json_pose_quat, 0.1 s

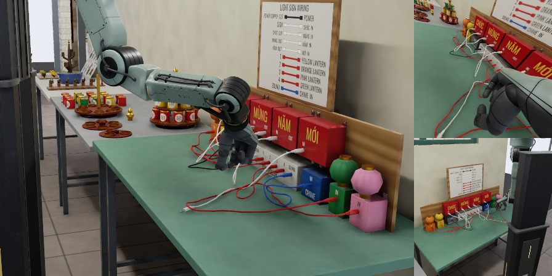R 511 -127 105, -23 7 -97, 54 84 -6, 9, tips 22 36 129, 23 76 131, 8 52 89, -14 48 79. Base. Camera 431 -1599 546, 2 97 -23, 100 -1 2
{"arm": {"position": [0.511, -0.127, 0.105], "rotation": [0.120, -0.282, -0.952, -0.003], "gripper": 0.009, "thumb": [0.022, 0.036, 0.129], "index": [0.023, 0.076, 0.131], "middle": [0.008, 0.052, 0.089], "ring": [-0.014, 0.048, 0.079]}, "base": [0.000, 0.000, 0.000]}

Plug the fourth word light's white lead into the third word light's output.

{"arm": {"position": [0.501, -0.132, 0.096], "rotation": [0.120, -0.137, -0.983, 0.011], "middle": [0.008, 0.052, 0.090], "ring": [-0.014, 0.049, 0.079]}}
